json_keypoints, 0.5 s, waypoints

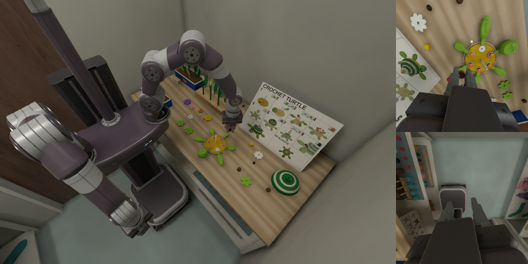R 415 -124 122, 1 0 -100, 18 -98 0, 44. L 313 454 137, 2 -1 -100, -64 -77 -1, 17. Base. Camera 668 -26 876, -49 37 -79, 65 76 -4
{"right": {"points": [413.9, -124.2, 242.3, 409.3, -92.8, 122.2, 420.6, -155.4, 122.3]}, "left": {"points": [311.2, 454.7, 256.7, 301.6, 439.3, 136.7, 325.2, 467.9, 136.9]}, "base": [0.0, 0.0, 0.000]}

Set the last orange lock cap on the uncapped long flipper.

{"right": {"points": [413.6, -124.7, 242.3, 409.1, -93.2, 122.3, 420.3, -155.8, 122.3]}, "left": {"points": [309.3, 380.1, 203.6, 302.8, 370.2, 83.7, 321.8, 376.4, 83.8]}}
